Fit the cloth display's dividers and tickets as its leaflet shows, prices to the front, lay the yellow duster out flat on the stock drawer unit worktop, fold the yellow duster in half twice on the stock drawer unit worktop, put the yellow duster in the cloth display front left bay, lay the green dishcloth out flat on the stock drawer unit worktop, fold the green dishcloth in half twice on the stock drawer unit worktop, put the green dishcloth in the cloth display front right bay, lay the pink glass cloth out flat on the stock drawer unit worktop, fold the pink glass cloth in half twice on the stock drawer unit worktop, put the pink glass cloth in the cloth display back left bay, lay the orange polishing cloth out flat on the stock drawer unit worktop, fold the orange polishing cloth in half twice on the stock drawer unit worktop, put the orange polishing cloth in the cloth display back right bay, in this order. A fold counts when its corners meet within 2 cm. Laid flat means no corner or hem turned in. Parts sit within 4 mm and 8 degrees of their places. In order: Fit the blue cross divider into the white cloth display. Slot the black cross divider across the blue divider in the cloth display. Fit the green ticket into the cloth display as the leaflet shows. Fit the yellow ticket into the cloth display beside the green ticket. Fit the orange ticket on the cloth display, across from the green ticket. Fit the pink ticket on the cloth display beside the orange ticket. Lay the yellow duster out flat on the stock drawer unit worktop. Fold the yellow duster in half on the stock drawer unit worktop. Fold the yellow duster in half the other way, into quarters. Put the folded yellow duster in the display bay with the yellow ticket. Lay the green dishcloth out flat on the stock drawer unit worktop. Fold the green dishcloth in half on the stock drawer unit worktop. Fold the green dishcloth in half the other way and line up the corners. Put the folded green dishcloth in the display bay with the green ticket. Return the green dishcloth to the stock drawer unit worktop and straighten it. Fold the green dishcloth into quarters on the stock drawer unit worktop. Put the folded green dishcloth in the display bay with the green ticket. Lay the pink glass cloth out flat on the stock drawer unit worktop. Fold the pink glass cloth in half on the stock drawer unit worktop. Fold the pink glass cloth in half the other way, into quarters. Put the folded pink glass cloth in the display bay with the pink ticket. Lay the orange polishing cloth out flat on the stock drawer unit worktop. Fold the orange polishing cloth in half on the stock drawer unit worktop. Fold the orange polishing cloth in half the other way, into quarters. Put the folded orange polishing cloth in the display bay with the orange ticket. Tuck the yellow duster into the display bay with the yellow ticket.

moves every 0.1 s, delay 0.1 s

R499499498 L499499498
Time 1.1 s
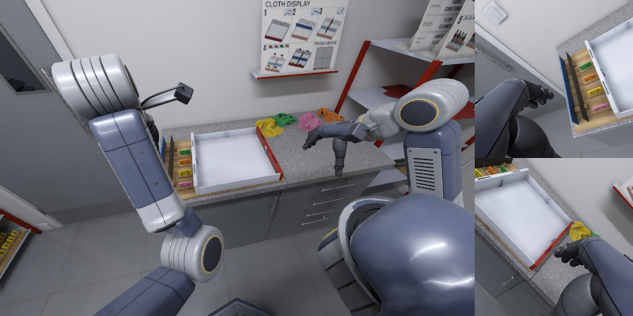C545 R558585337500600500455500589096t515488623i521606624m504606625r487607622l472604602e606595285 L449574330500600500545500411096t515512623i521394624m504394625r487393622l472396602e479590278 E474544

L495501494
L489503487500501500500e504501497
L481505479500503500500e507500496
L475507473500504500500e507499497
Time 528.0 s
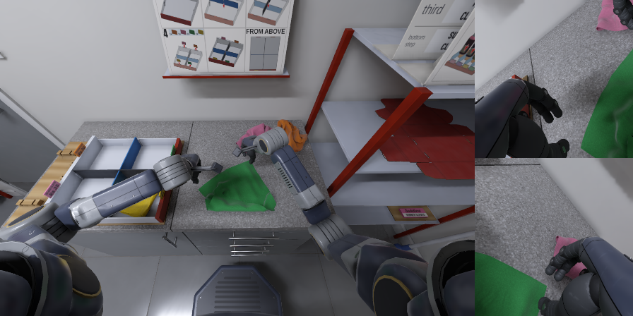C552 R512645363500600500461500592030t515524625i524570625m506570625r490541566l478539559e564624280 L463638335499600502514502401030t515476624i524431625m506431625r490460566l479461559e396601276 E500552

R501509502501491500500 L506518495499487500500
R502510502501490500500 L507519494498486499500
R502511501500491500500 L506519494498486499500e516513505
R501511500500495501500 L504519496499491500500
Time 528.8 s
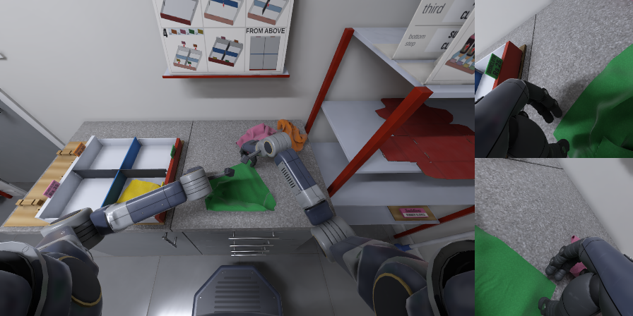C552 R512653365500600500445499584030t515524625i524570625m506570625r490541566l478539559e565624279 L466654333500600499539499408030t515476624i524431625m506431625r490460566l479461559e405610276 E500552

hold
hold
hold
R501501499 L500501499
R501504499 L500505499
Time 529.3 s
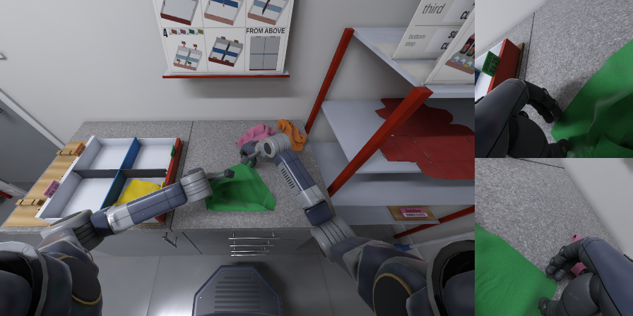C552 R512654365499600500445499584030t515524625i524570625m506570625r490541566l478539559e565624278 L466654333500600499539499408030t515476624i524431625m506431625r490460566l479461559e405610276 E500552

R500506499 L500506499
R500505499 L501504499
Rt500504499i500499499m500498499 L501504499t501490498i499504499m500505499r500499499l500500499
Rt501514497i499494499m500493498r500500498l500500499 Lt502477494i499511498m500511497r500500497l500500497
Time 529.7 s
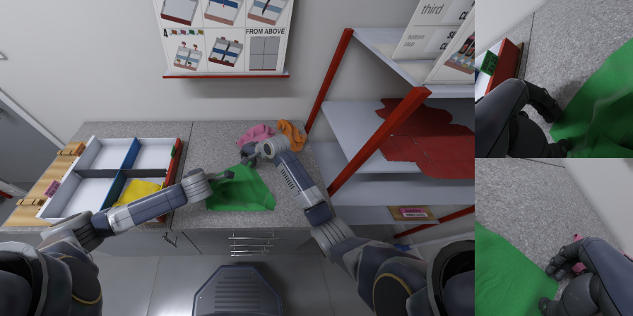C552 R512655365499600501445499584030t515525624i524569625m506570625r490541566l478539559e565625279 L466655333500600500539500408029t515475624i524432625m506431625r490460566l479461559e405610276 E500552

R500503500t501505499i500498500m500498499r500499500l501500500 Lt504466487i498517495m499516494
Rt502516496i499493499m500493498r500500498l501500499 Li498514496m499513495r500500497l501500497
R500502499t503524490i499487496m499488495r500500497l501500497 Lt501489496i499507498m500507498r500500497l501499498
Rt502521492m500489496 Lt499501502i500503500m500501501l501499498
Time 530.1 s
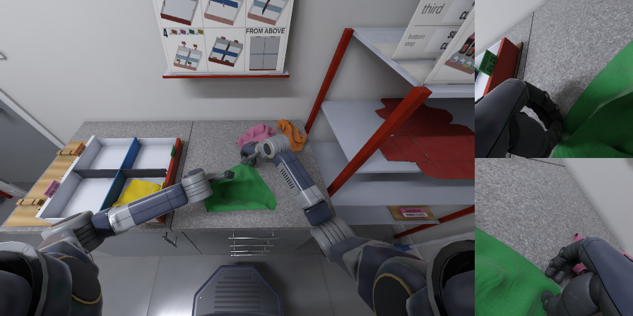C552 R512656365500600500445500584016t515534622i523565625m506565624r490540565l479539559e565625279 L466656333500600499539499408000t518451617i522443622m505444621r490460563l479461556e405610276 E500552

Rt502517493i499489497m500490497r500500497 Lt499503502r500500497l500500498
R500502499t501511495i499492498m500493498r500500497l500500498 Lt498505503i500502501m500499502l500500498
Rt501508497i499493498m499494499l500500498 Lt498507504i501500502m500499502r500499497l500500498
Rt500504499i499495499m500496499r500500497l500501498 L500503498t498507504i501498502m501498502l500499498
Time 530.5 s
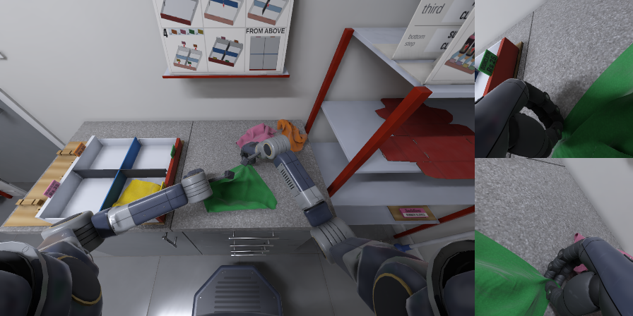C552 R512656365499600501445499584000t517546619i523559623m506557622r490540561l479539555e565625278 L466656333500600499539499408000t518453619i522445623m506444622r490460559l479460554e405610276 E500552

R500503499t500505499i499494499m500496499l500501498 Lt498511504i501494502m501496502r500500507l500501507
Rr500501497l500501498 L501503498i501493502m501495502l500501507
Rt502515494i498490497m499491497 L501503499t499502501i501496501m500498501
Rt503523488i498485494m499487494l500501499 Lt501492498i500502500m499504499r500499500l500499500
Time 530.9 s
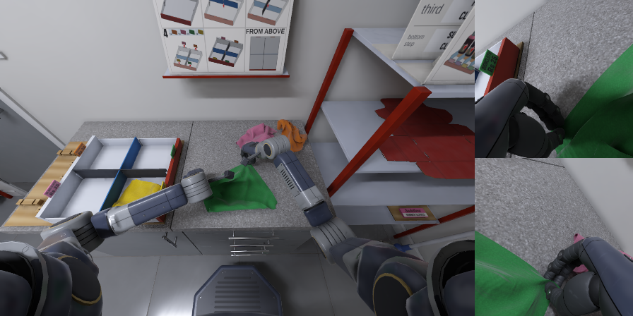C552 R512656365499600501445499584000t516545620i523558624m506557623r490541557l479541552e564625279 L466656333500600500539500408005t515462623i523443624m507441625r490460565l479461559e405610276 E500552

Rr499501499l500501499 Lt502482493i499507498m499510496r500500497l500500497
Rt503522489 L500503499t503479491i498509497m499511495
Rt503524487i497484494m500487493r500502499 L501502498t503476487i498512495m499512494r500500497l501500498
Lt504476486i498513494m500511494r500500497l501499498
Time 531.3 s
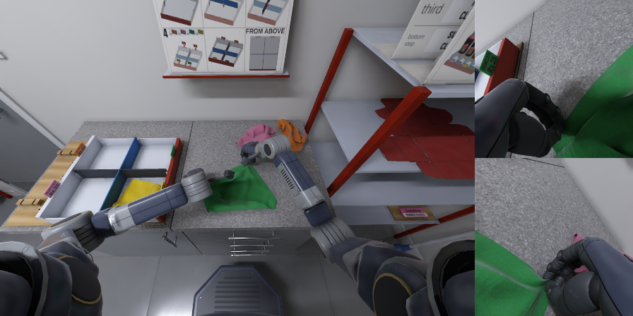C552 R512656365499600501445499584000t516546620i524557624m506555623r490542556l478542551e564625278 L466656333500600499539499408000t515453621i523446623m505448622r490460562l479461556e405610276 E500552

Rt503524487m499486493 Ll501499498
R500503497t503525486i496483493 Lt504478487i497514494m500510495r500500497l500500498
R500500500500500500500 L500500500500500500500t497509505i499498502m499498504r500500506l499501505
R500500500t502526486i495483493m496486493 Lt497506505i499500502m498500504
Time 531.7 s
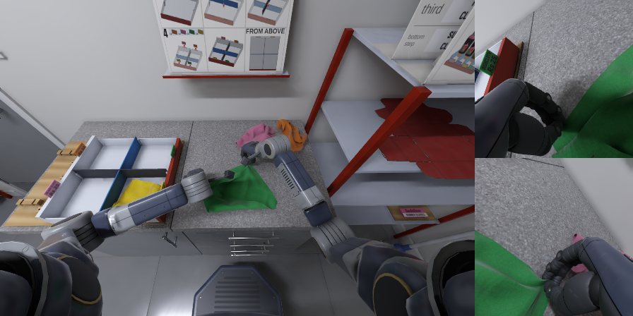C552 R512656365499600501446499584000t518546621i526556625m509555623r490543556l478542551e565625278 L466656333500600499539499408000t518451620i524445624m508450622r490460560l479460554e405610276 E500552

Lt497504504i499502501m498501503
Rt502527486m496485493 Lt498499501i500504500m499504500
Ri495482492 Lt498497500i500505500m500503500
Rt503527485m498485492 Li500505500
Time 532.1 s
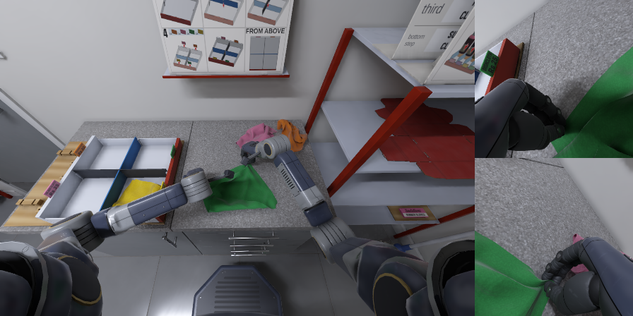C552 R512655365499600501446498584000t515547621i525556625m503554624r490543556l478542551e565625278 L466655333500600500539500408000t516455625i524446626m506451626r490460566l478461560e405610276 E500552

Ri494484493 Li500506499
Ri493488494m503485491 Lt500485494i497510496m499508496r500500499l501500499
R501501500499499499500t504526485i493487494m500484491 Lt502471487i495516493m498514492r500500497l501500497
R501502500i495485493 L501502498500501500500t504461478i493520490m497519488
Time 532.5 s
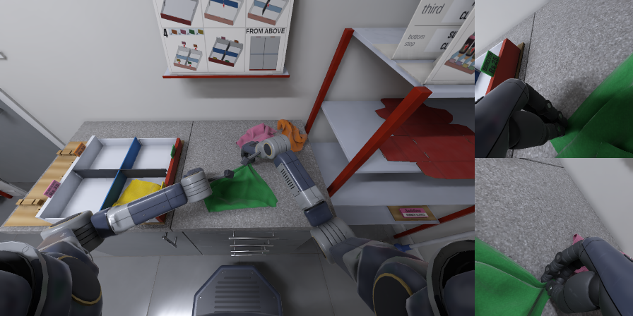C552 R512655365499600501445499584000t516548621i525553624m506555624r490543556l478542551e565624279 L466655333500600500539500408000t516454625i524450626m506453625r490460566l479461559e405610276 E500552

Li493519491r500500497l501500497
R500503499499500500500i496484493m499483491 L500502499t504469482i492517492m498511493r500500497l501500497
Li493518491
Lt505470482r500500497l500500498
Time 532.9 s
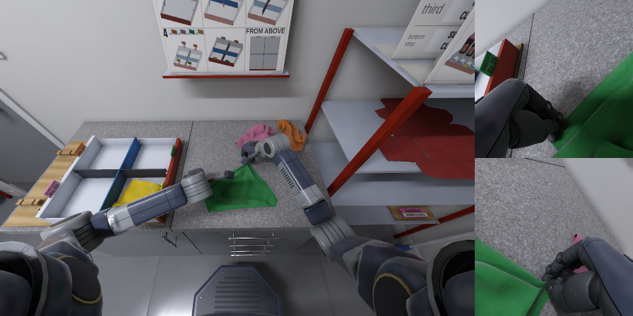C552 R512655366500600500445500583000t516548621i526554625m505555625r490543556l478542551e565624280 L466655333500600500538500407000t515447622i524451625m505461621r491460562l480461555e404610276 E500552

Lr500500497l500500498
Ll500500498
Lr499499498l500499498
Lr499499498
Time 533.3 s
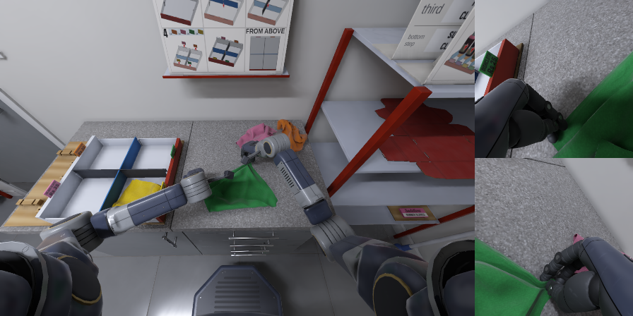C552 R512655366500600500445500583000t516548621i527554625m504554625r490543556l478542551e565624280 L466655333500600500538500408000t515446622i524452625m505461621r490459557l479460552e404610276 E500552

Ll500499499
Lr500499499l500499499
hold
Lr500499499l500499499
Lr500499499
Lr500499499l500499500
Lr500499499
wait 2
R500502498 L500499498
R500500498 L500495498
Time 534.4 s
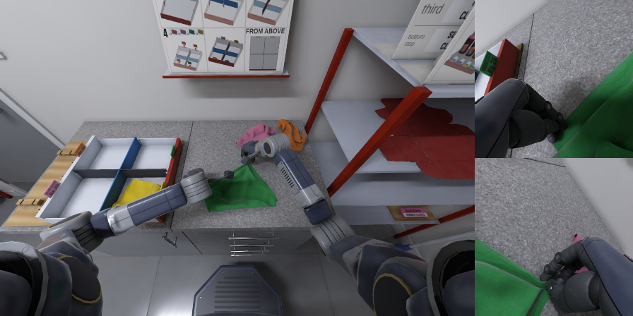C552 R512655366500600500445500583000t516548621i527554625m504554625r490543556l478542551e565624280 L466655333500600500538500408000t515446622i524452625m505461621r490457556l478458551e404610276 E500552

R501499498 L500489499t504477487i495514493m499504496r500500501l501501501
R500497499 L500485500t502492496i497507497m500498501r500501504l501502504
R500495499m500483491 L501483499t500513501i500494500m502484504r500502508l500501505
R500495499 L501484499t500516503i501492501m502484505r500501505l501502507
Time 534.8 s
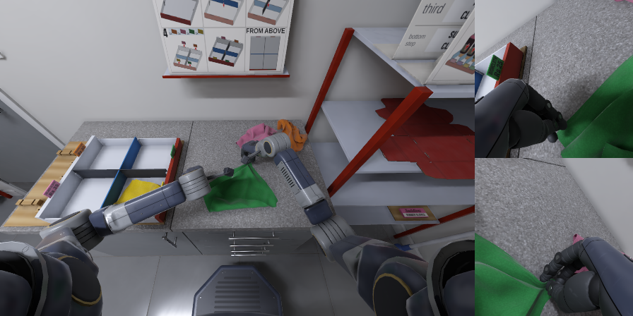C552 R512654365500600500445500583000t516548621i527553625m505554625r490543556l478542551e565624279 L466650333500600500538500408000t515447622i524451625m505460620r490459560l479460554e405609277 E500552

R500496499 L500487499t500518503m501485505l500501505
R500496499t503526485 L500490499t500524504i501485501m501475506r500500502l500501503
Lt500525504i501487501
L500498499t499526505i501488501r500500502
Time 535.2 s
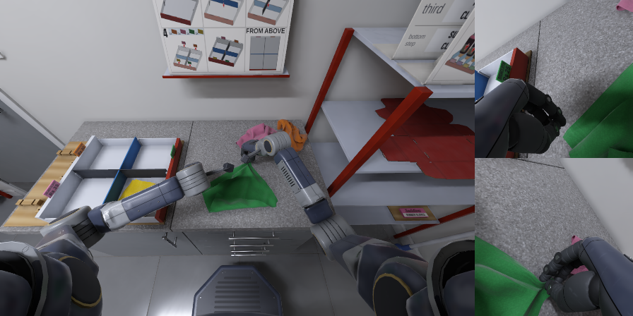C552 R512653365500600500445500583000t517549621i528553625m507555625r490543556l478542551e565624280 L466645333500600500538500408008t516462623i525438625m506441623r490459564l479461559e405609278 E500552

L500499499i499495500m500492502r500500502
Li499497500
Lr500501501
R500500499500498499500 L501501498499497499500
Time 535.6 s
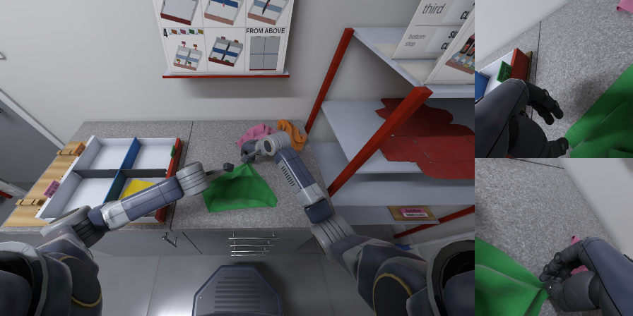C552 R512653365500600500445500583000t517549621i528553625m507555625r490543556l478542551e565624280 L466645333500600500538500408025t515474624i524433626m506433625r490459566l479461559e405609278 E500552

R500500499500495499500 L503503497497495499500e506502505
R500499499500492500500i492484493 L505504496495492498500e510503506
R501499499500490501500 L505504496494489497500e513506505
R501500499500490500500 L506505494494489497500e514508504
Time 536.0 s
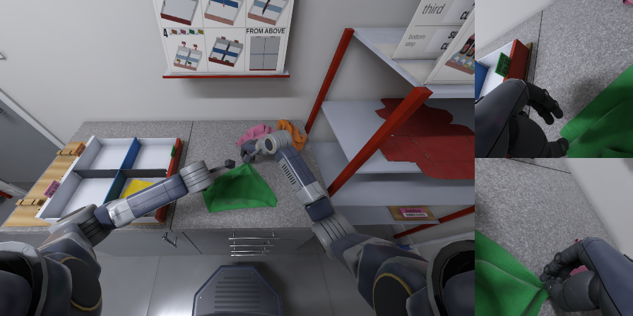C552 R512653365500600500436500577000t517549621i525554625m507555625r490543556l478542551e566623281 L468647331504600493549492413026t515474624i524433626m506433625r490460566l479461559e409611280 E500552

R501500499500489500500i494483492 L506506494494489497500e513508503
R501499499500489500500t503526484 L503509497494492496500
R501499499500489500500i496482491m498482490 L500512499495497496500
R500500499500491500500i498480491 L499511500496500497500
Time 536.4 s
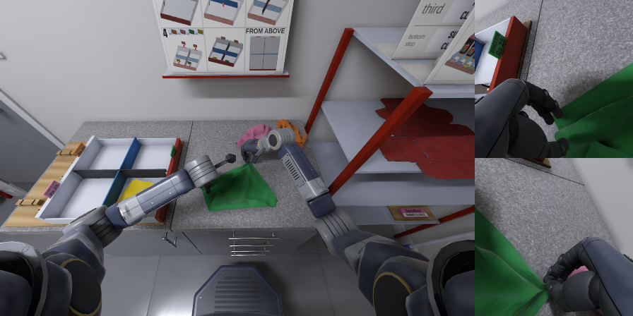C552 R512653365501600500424501565000t516549621i521556626m506554625r490543556l478542551e567621283 L469651330511598485557482420026t515474624i524433626m506433625r490460566l479461559e412614279 E500552

R499499499500494500500 L500508500497500498500
R500499499500497501500 L500504500
Ri493482491
R500500499500500500500
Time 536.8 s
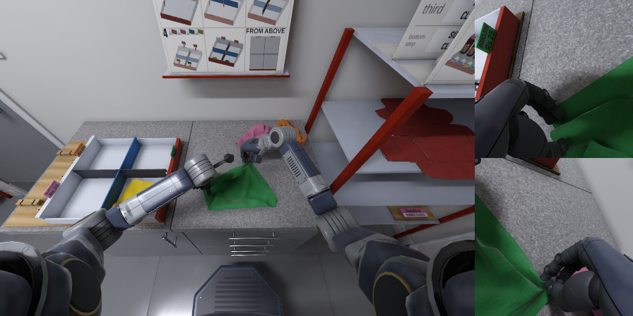C552 R512653365500600500421500561000t516549621i528553625m505552624r490543556l478542551e567620284 L469653330512598482557478421026t515474624i524433626m506433625r490460566l479461559e412614278 E500552

Ri491484492
Ri491486493
Ri491485493
Ri493484492
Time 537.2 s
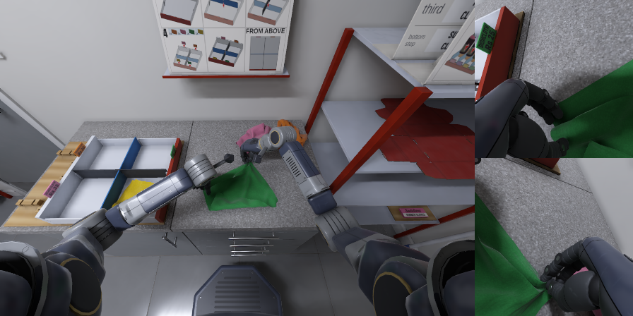C552 R512653365501600500421501561000t516550621i524554625m504552624r490543556l478542551e567620284 L469653330512598482557479421026t515474624i524433626m506433625r490460566l479461559e412614278 E500552

Ri496483492 L500500499
Ri499481491
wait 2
L500500499
L500503499
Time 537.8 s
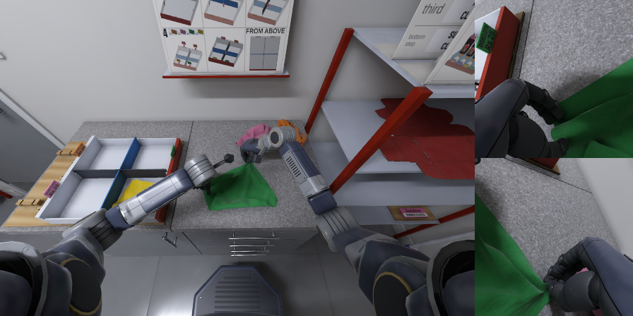C552 R512653365501600500421501561000t514550621i521554625m504552624r490543556l478542551e567620284 L469653330512598482557479421026t515474624i524433626m506433625r490460566l479461559e412614278 E500552

L500504499
L500503499
L499503499
L498502501
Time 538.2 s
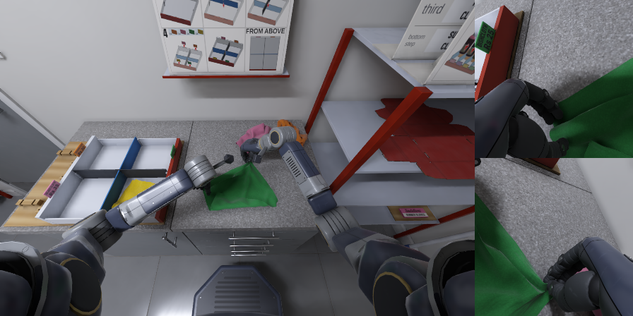C552 R512653365501600500421501561000t514550621i521554625m504552624r490543556l478542551e567620284 L469654331512598483557479421025t515474624i524434625m506433625r490460566l479461559e412615278 E500552

L496501503i500498500m500499500
L495501505i500496501
R500499499 L494501505
L494501505i500495501
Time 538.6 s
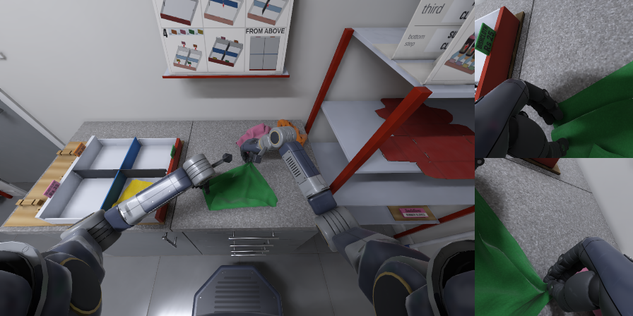C552 R512653365501600500421501561000t514550621i521554625m504552624r490543556l478542551e567620284 L467654333512598483557479421025t515474624i523435625m506433625r490460566l479461559e411614278 E500552

L495501505501500501500m501498501
L497502503504500503500i500494501
L498502501507500505500
L500502499508500506500
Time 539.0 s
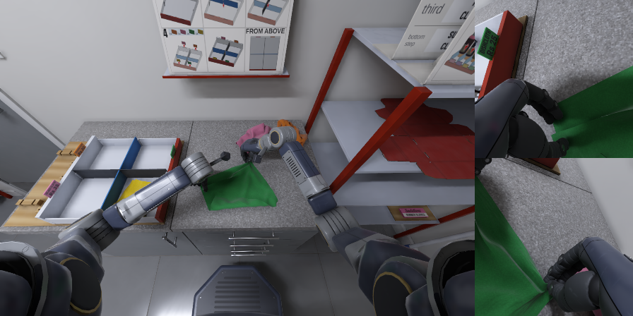C552 R512653365501600500421501561000t514550621i521554625m504552624r490543556l478542551e567620284 L466655335510598485557482420025t515474624i523434625m507433625r490460566l479461559e411614278 E500552

L501502497509500507500i501495501m500499501
L501502497509500507500
L501502497508500505500i501497501
L501502498504500503500m499499500
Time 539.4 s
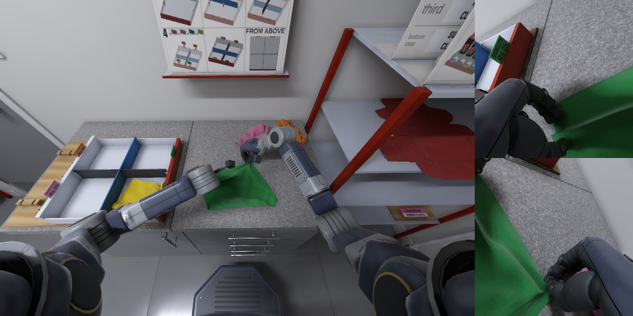C552 R512653365501600500421501561000t514550621i521554625m504552624r490543556l478542551e567620284 L465655335501600498558498419027t515474624i524431625m507432626r490460566l479461559e411614277 E500552

Li500500501
Lt501500500i500503499m500501499
hold
L500500499i500503499m500501500
